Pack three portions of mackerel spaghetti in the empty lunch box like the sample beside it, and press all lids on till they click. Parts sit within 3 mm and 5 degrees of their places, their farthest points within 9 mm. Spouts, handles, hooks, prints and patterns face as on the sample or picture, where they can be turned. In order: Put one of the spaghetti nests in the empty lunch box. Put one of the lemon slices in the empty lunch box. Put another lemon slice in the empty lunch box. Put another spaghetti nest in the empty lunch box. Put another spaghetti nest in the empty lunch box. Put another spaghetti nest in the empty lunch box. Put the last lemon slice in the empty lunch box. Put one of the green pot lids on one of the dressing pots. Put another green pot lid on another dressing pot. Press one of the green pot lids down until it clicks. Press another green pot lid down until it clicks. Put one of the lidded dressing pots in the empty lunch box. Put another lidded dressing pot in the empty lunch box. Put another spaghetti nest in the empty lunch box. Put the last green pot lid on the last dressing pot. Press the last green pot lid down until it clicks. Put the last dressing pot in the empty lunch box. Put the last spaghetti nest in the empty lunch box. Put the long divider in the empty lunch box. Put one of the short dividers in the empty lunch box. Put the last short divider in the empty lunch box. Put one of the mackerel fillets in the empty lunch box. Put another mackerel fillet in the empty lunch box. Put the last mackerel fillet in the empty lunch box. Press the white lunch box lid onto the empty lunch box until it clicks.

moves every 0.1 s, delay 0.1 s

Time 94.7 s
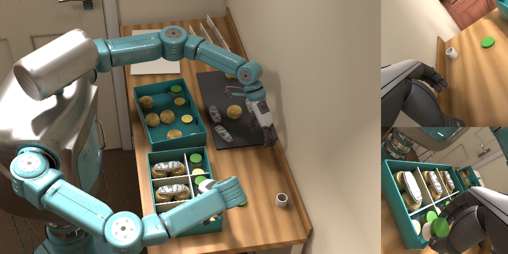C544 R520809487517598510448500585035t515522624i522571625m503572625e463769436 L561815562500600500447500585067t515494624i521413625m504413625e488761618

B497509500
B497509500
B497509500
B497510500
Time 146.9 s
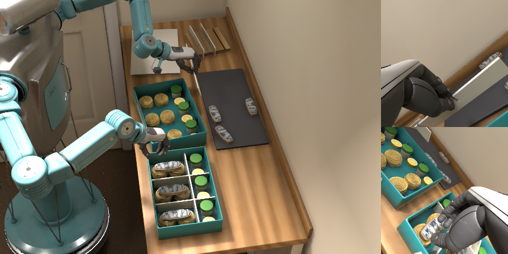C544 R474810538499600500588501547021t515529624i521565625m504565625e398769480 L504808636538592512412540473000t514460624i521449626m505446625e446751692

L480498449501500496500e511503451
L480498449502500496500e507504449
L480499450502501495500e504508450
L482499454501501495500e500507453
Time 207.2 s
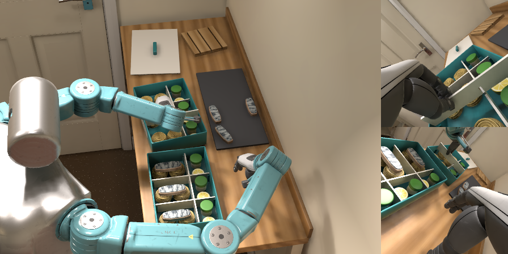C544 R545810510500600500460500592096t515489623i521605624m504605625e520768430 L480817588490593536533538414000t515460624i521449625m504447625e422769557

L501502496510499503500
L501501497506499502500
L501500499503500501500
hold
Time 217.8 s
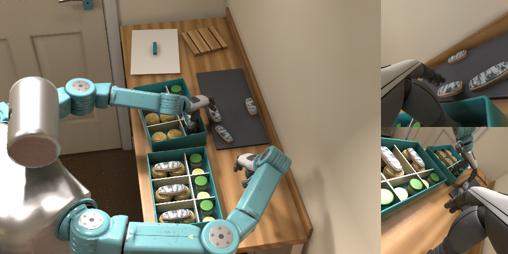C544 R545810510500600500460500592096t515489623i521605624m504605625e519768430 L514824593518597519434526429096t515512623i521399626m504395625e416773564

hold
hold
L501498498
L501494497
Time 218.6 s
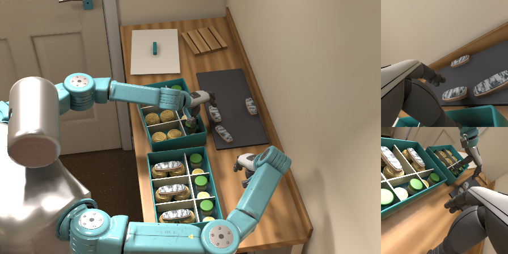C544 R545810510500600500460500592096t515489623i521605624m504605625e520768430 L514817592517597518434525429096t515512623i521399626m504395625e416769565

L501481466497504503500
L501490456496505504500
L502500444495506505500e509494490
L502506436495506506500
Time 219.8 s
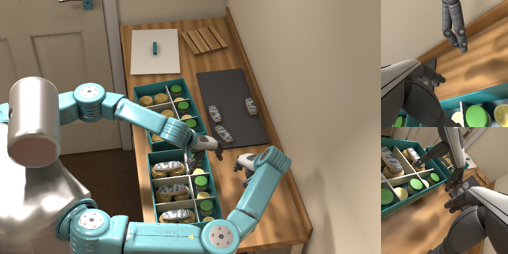C544 R545809510500600500460500592096t515489623i521605624m504605625e519768430 L515815532500600501418500443096t515512623i521399626m504395625e428765549

L500500500
hold
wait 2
B501502499
B504507497
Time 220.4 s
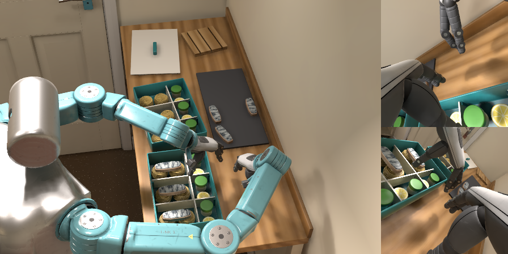C544 R545810510500600500460500592096t515489623i521605624m504605625e519768430 L515815531500600500418500443096t515512623i521399626m504395625e428764548

B509513494
B514520492
B518527489
B522534486
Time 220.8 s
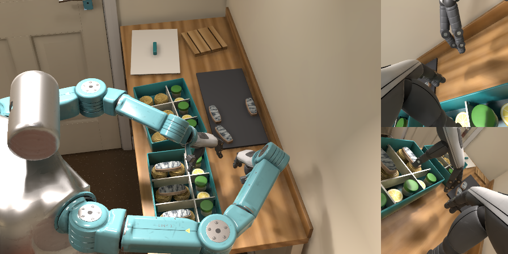C544 R544810514500600500462500593096t515489623i521605624m504605625e518768434 L515815537500600501416500445096t515512623i521399626m504395625e428764554

B525539483
B529544481
B532548479
B534551478
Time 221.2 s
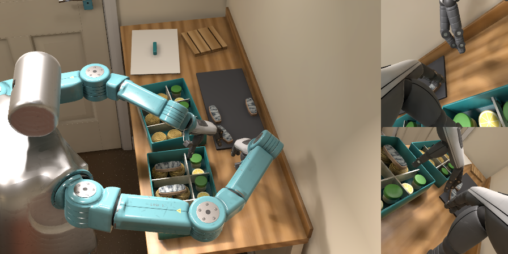C544 R543809527500600500467500594096t515489623i521605624m504605625e512768447 L515815551500600501414500450096t515512623i521399626m504395625e429764572

B536554477
B538556476
B539557475
B538557475
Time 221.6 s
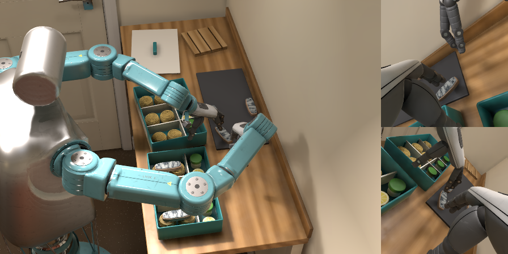C544 R542809545500600500474500597096t515489623i521605624m504605625e506768467 L516815570500600501410500456096t515512623i521399626m504395625e432764597

B538557476
B537555477
B535553477
B533549478
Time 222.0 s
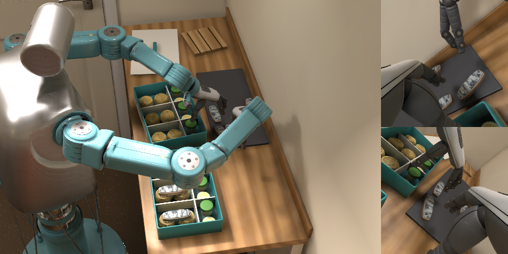C544 R543810563500600500481500598096t515489623i521605624m504605625e501768488 L519815591500600500407500463096t515512623i521399626m504395625e437764623

B530545480
B527541483
B524536485
B520530487
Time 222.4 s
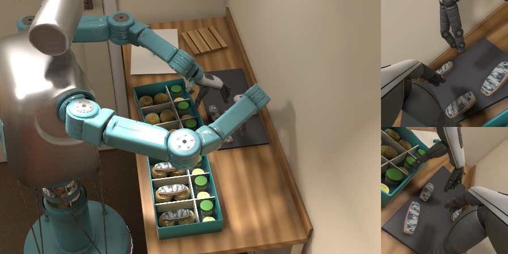C544 R545810577500600500487500599096t515489623i521605624m504605625e498768505 L522815606500600500405500468096t515512623i521399626m504395625e442764644

B516524489
B511518492
B506511496
hold
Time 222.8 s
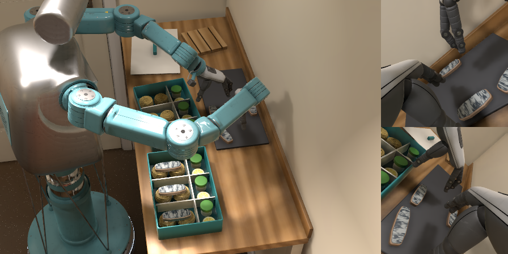C544 R546810584500600500490500600096t515489623i521605624m504605625e497768515 L524815613500600500404500471096t515512623i521399626m504395625e446764656

hold
hold
hold
hold
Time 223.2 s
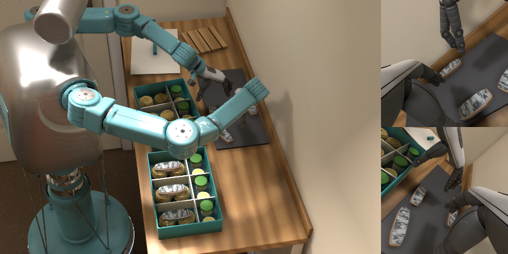C544 R545810583500600500490500600096t515489623i521605624m504605625e497768515 L524815613500600500404500471096t515512623i521399626m504395625e446764656

hold
hold
L502507497t500493501i500500499m500504500
L504514493t500487501i500506499m500509500
L505519490500501500500t500485501i500508499m500512500
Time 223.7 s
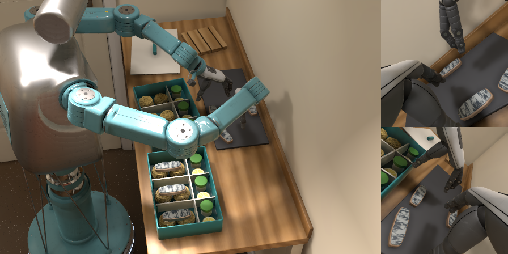C544 R545810584500600500490500600096t515489623i521605624m504605625e497768515 L524816613500600500404500471096t515511623i521400626m504396625e446765656

L506520490t500487500m500512500
L505518491t500488500i500508499m500512500
L504514493t500487500i500512500m500512500
L502508497t500493500i500513500m500512500
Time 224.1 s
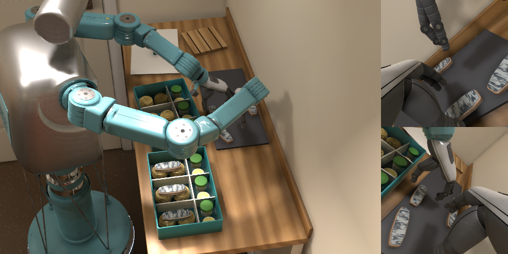C544 R545810584500600500490500600096t515489623i521605624m504605625e497768515 L526824609500600500404500472069t515494624i521409625m504410625e446770649

Lt500495500i500511500m500510500
Lt500497500i500505500m500505500
Li500503500m500503500
Lt500497500
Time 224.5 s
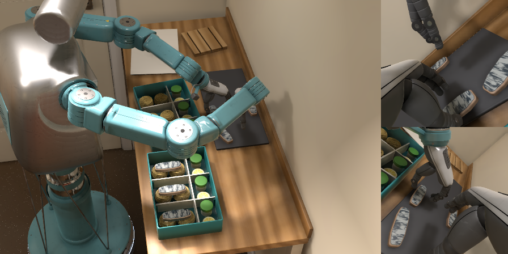C544 R545810584500600500490500600096t515489623i521605624m504605625e497768515 L527826608500600500404500472048t515485624i521423625m504422625e446771647

Lt501489498i500508499m500505499
L500502500t500499500i500501500m500501500
L500504499499501500500
L499506499t500504501
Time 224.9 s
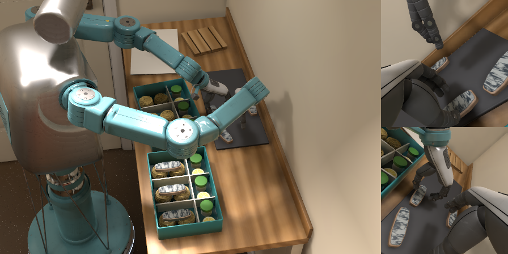C544 R545810584500600500490500600096t515489623i521605624m504605625e497768515 L527827608500600500404500472037t515478624i521428625m504426625e446771647

L499506500500500500500
L499506500
L498505499
L498505500
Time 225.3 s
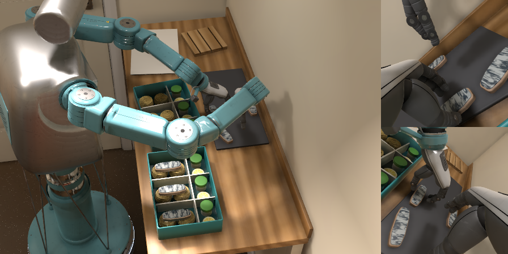C544 R545810584500600500490500600096t515489623i521605624m504605625e497768515 L526829608500600500404500473043t515482624i521424625m504424625e446772648

L499506500
L499506500
L499506499
L499504500
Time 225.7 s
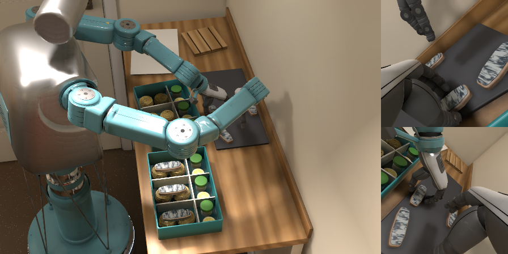C544 R545810584500600500490500600096t515489623i521605624m504605625e497768515 L526832608500600500404500473043t515482625i521424625m504424625e445774648

hold
hold
hold
Lt500495500i500503500m500504500
Lt500489500i500509500m500509500
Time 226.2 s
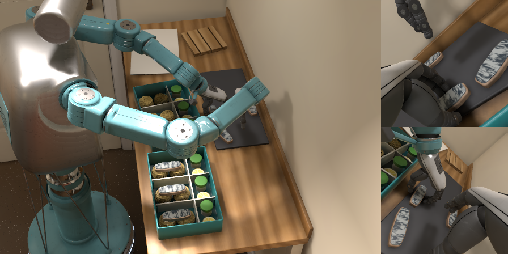C544 R545810584500600500490500600096t515489623i521605624m504605625e497768515 L525833608500600500404500473043t515482625i521424625m504424625e445774648

Lt500497500i500501500m500501500
Lt500494499i500503500m500501500
Lt500494498i500502499m500500499
Lt500492498i500505499m500504499
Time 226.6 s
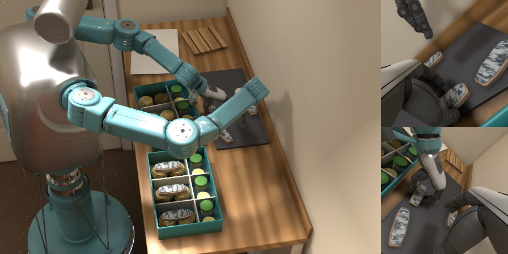C544 R545810584500600500490500600096t515489623i521605624m504605625e497768515 L525833608500600500404500473032t515476624i521429625m504428625e445774648

Lt500493499i500505499
Lt501493499
L500496500t501492499i500505500
L500486500t501492498i500506499m500503499
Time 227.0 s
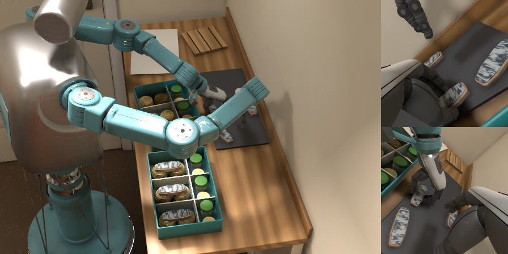C544 R545810584500600500490500600096t515489623i521605624m504605625e497768515 L525833608500600500404500473028t515473624i521431625m504430625e445774648

L498474500500502500500
L494464502500505500500t500492498i500507498m501504499
L489462504500509500500
L483470506500513500500
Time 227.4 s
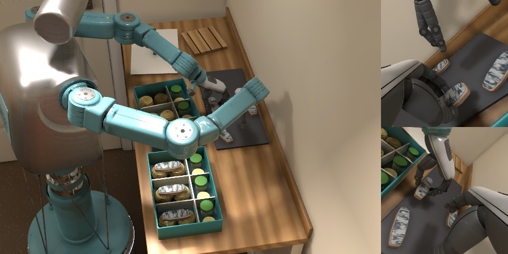C544 R545810584500600500490500600096t515489623i521605624m504605625e497768515 L524820608500600500403500478026t515473624i521432625m504431625e446770652

L477481507500518501500
L470492509500523501500
L464499511500527501500e485501548
L461503512500530501500e481502548
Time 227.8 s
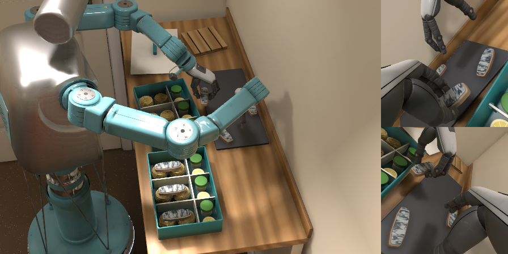C544 R546810584500600500490500600096t515489623i521605624m504605625e497768515 L513814611500600500400500507026t515473624i522432625m505431625e443766668

L460504512500531501500e479504543
L460504511499531501500e477505539
L460504511499531501500t502491498i499505499e477504535
L460504512500532501500
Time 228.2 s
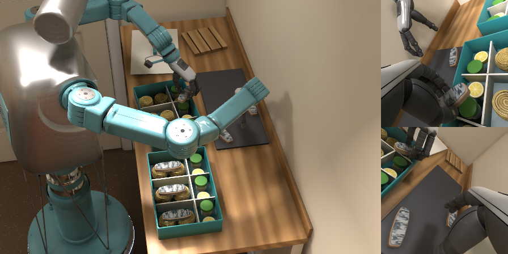C544 R545809584500600500490500600096t515489623i521605624m504605625e497768515 L496815616500600500413500550026t515473624i522432625m505431625e434768687

L460504512500532501500
L461504512500531501500
L462505511500529501500
L467505509499526501500
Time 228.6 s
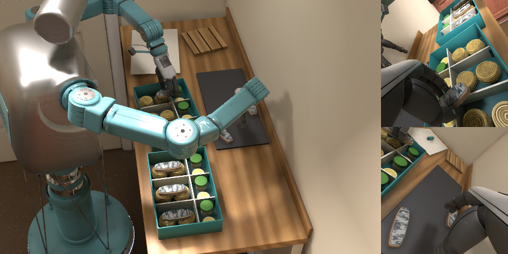C544 R545810584500600500490500600096t515489623i521605624m504605625e497768515 L479816622500600501444500583026t516473624i521432625m505431625e425769699

L473507507499521501500
L481510506500515501500
L488510504500510501500
L494506502
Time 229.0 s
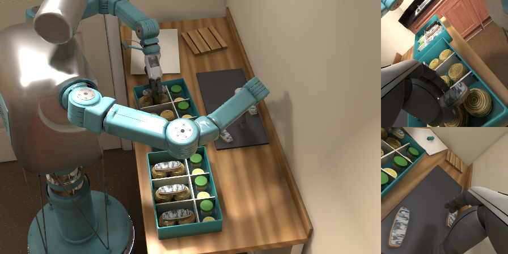C544 R545810584500600500490500600096t515489623i521605624m504605625e497768515 L468819625500600500469500595026t516473624i521432625m505431625e419773704

hold
hold
L500507500500501500500
L500513500
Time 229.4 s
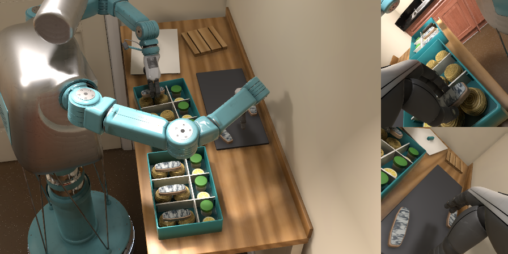C544 R545810584500600500490500600096t515489623i521605624m504605625e497768515 L467820625499600500472500596026t516473624i521431625m505431625e418774704

L500514501
L500510501
L500506501501501500500
L500502500
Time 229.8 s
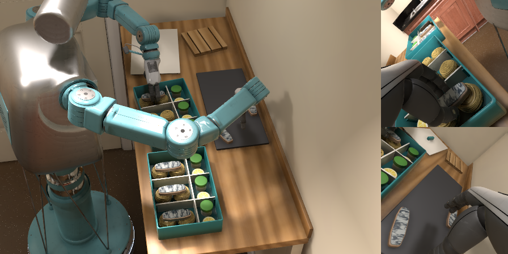C544 R545810584500600500490500600096t515489623i521605624m504605625e497768515 L467826625500600500472500596026t516473624i521431625m505431625e418777704

L500500500500500500500
hold
R500500501 Lt500493499i500504499m500502500
R502501506500500499500 Lt500498500i500501500m500501500
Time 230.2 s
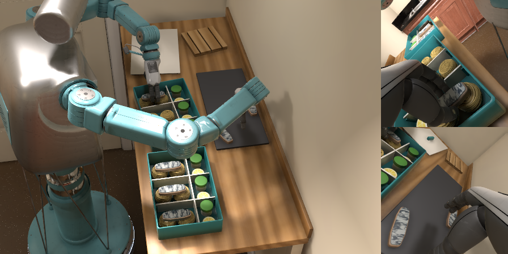C544 R545810584500600500490500600096t515489623i521605624m504605625e497768515 L467826625500600500473500596026t516473624i521431625m505431625e418777704

R503502512500499497500 L500501499t500501500i500499500m500499500e501496500
R505502519501499495500 L500502500t500501500i500499500m500499500
R507503524501498493500 Lt500502500i500498500m500498500
R509505531501498492500 L500500500t500502500i500498500m500497500
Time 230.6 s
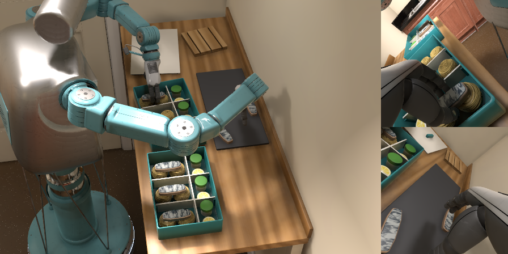C544 R547810590506600501489500599096t515489623i521605624m504605625e498769519 L467826625500600500473500596030t516475624i521430625m505430625e418776704

R510505536501498491500 L500498499t500507500i500494500m500494500
R510505538501498490500 L501491497t500513500i500489500m500489500
R510505538502498489500 L502483493499499499500t500517500i500484500m500485500
R510505535502498490500 L505481483498499499500t499519500i500482500m500482500
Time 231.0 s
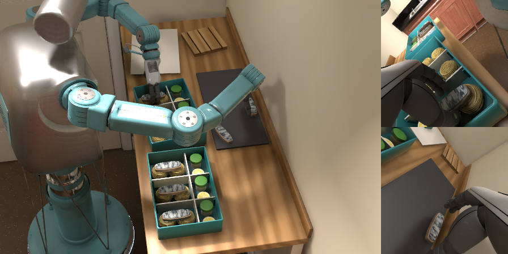C544 R552813605519598502486500599096t515489623i521605624m504605625e500770529 L468824624500600500473500596046t516483624i521422625m504422625e418775704

R509505530501498492500 L509484473496498499500t499519500i500481500m500481500
R507504525501498493500 L514489460495497498500t500519499i500485500m500481500
R506503521501499494500 L517493449493496498500t500514499i500490500
R504502516501499496500 L518497443492495498500i500494499e527505466
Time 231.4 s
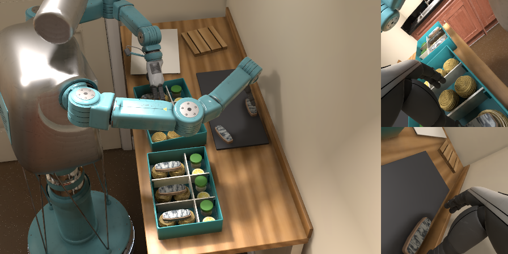C544 R556814618530595505483501599096t515489623i521605624m504605625e500771540 L472818610502600494469506595092t515506624i521399625m504399625e425774698

R504501512501499497500 L518499442492495497500
R502501506 L518500444493496496500
L517501447493496496500
R500500500 L514502454493496497500
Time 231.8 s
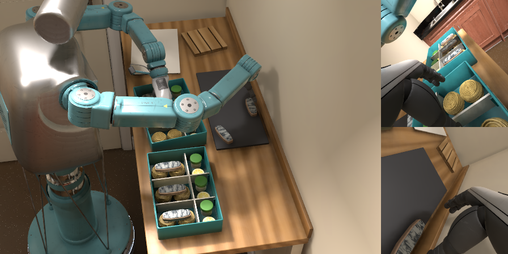C544 R557815622533594506482500598096t515489623i521605624m504605625e500771545 L480817586506598484464518592096t515511623i521397625m504395625e436777682

L512504462495497498500
R500500500500500499500 L509507474496498498500
L505508484
L502505493499499499500
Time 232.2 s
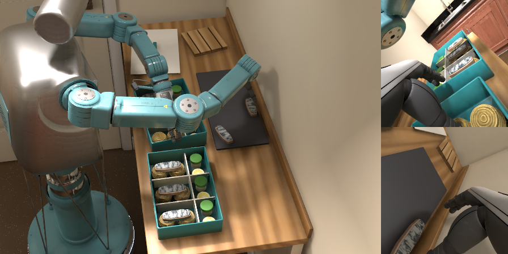C544 R557815622534594506482500598096t515489623i521605624m504605625e500771545 L485819571510597477461525589096t515511623i521397625m504395625e440781669

L501502498
hold
L500500500
hold
L500501502
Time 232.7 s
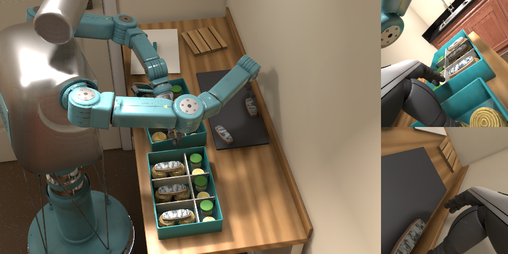C544 R557815622534594506482500598096t515489623i521605624m504605625e500772544 L485820570510597477460525588096t515511623i521397625m504395625e440782667

L500503504
L500504505
L500504505499500500500
L500504504
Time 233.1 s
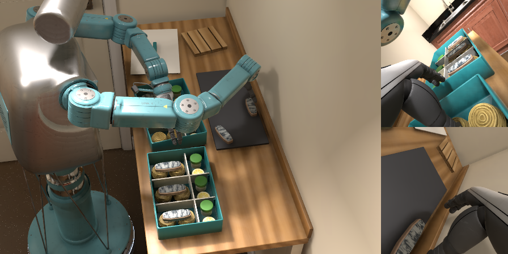C544 R557815622534594506482500598096t515489623i521605624m504605625e500772544 L485821571510597477460525588096t515511623i521397625m504395625e440782668

L500505502e499499502
L500505501
L500505501
L500506501
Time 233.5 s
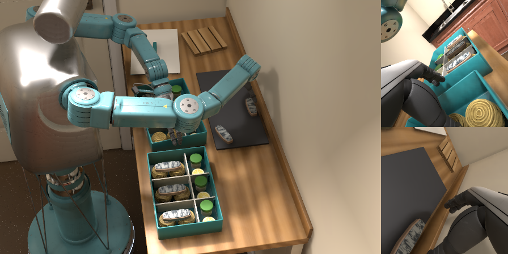C544 R557815622534594506482500598096t515489623i521605624m504605625e500771544 L485823572510597476461526588096t515511623i521397625m504395625e439783669

L501506501
L501506501
L500506500
L500506500
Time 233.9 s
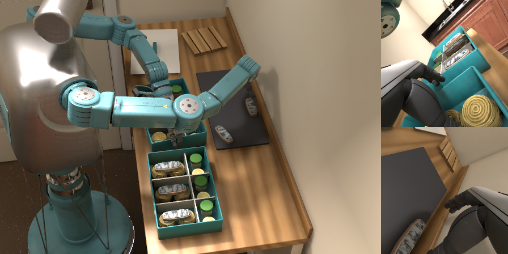C544 R557815622534594506482500598096t515489623i521605624m504605625e500771544 L485826573510597476460526588096t515511623i521397625m504395625e439784670

L499506500
L499506500
L500506500
L500505500
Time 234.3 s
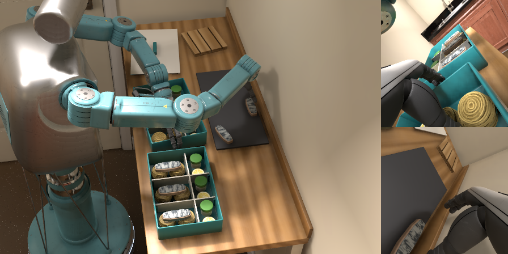C544 R557815622534594506482500598096t515489623i521605624m504605625e500771544 L485828573510597476460526588096t515511623i521397625m504395625e438786669

hold
hold
hold
L500500498
L499500497
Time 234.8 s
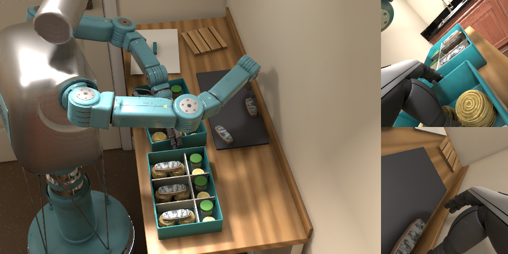C544 R557815622534594506482500598096t515489623i521605624m504605625e500771544 L485829572510597476460526588096t515511623i521397625m504395625e438786669

L498500497
L499500497
hold
hold
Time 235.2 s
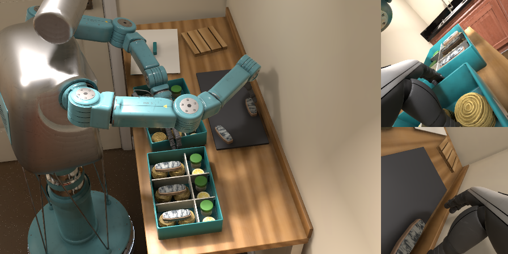C544 R557815622534594506482500598096t515489623i521605624m504605625e500771544 L485829571510597476460526588096t515511623i521397625m504395625e438787668

hold
L499500499
hold
L499500499
hold
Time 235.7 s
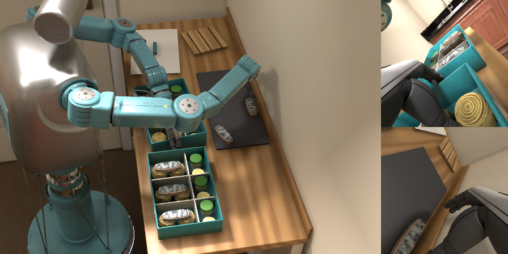C544 R557815622534594506482500598096t515489623i521605624m504605625e500771544 L484829571510597476460526588096t515511623i521397625m504395625e438787668

hold
hold
R501507498 L501498501
R501514496 L501495502
R502520493 L501486504500499500500
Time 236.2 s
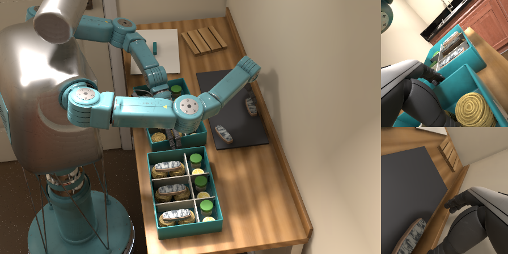C544 R558817621534594506482500598096t515489623i521605624m504605625e500772544 L485829571510597476460526588096t515511623i521397625m504395625e438787668

R502522492e499508495 L499476505501499500500
R502519494 L497470512502498500500
R501515495 L494470520502497501500
R500508498 L491475531503495502500
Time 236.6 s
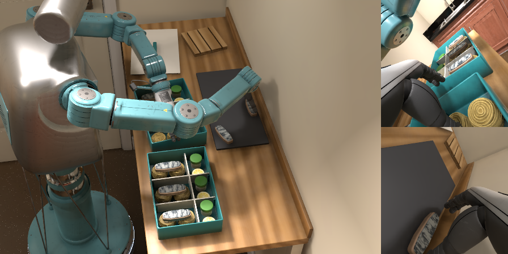C544 R558825619534594506482500598096t515489623i521605624m504605625e499775543 L484818575511597478458525588096t515511623i521397625m504395625e439782671

L488482541504493502500e488483535
L484490552505491503500e481485542
L482495559505490504500e474488545
L482497563505489504500
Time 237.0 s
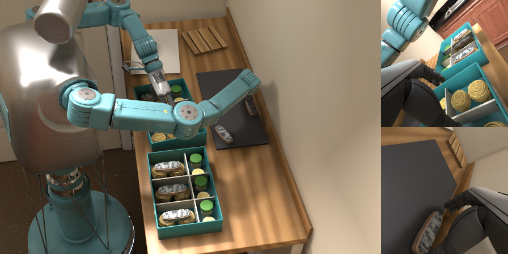C544 R558826618534594506482500598096t515489623i521605624m504605625e499777542 L478812594510598485448518583096t515511623i521397625m504395625e434775686

L482497564506489504500
L481497563506490505500
L482498561506490505500
L484498555505491505500
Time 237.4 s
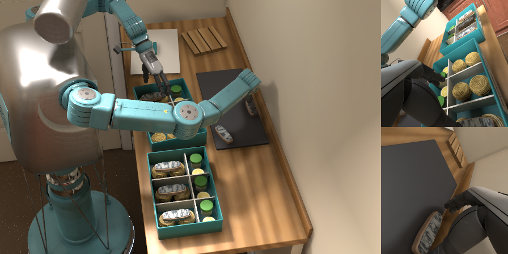C544 R558826618534594506482500598096t515489623i521605624m504605625e499777542 L470810622506600494434509575096t515511623i521397625m504395625e418771704

L487498546504493505500
L491499534503494504500e475490515
L493499524502496502500
L496499513501498501500
